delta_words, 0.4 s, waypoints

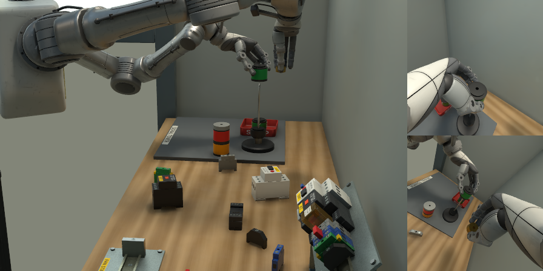R 209 343 1622, 0 100 1, 13 -1 99, 20, tips 15 31 134, 26 67 136, 7 68 135, -11 62 132. L 168 392 1795, 48 74 -47, -70 -1 -71, 43, tips 14 -20 134, 25 -78 135, 7 -79 135, -11 -74 131. Base. Camera 656, 0 32 95, 100 1 0

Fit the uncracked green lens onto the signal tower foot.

R right 0 close 15t501513496i499491497m500497499 L right 1 down 105 tipright 1 close 15t499482497i499509498m500507498r500501499 B500500500
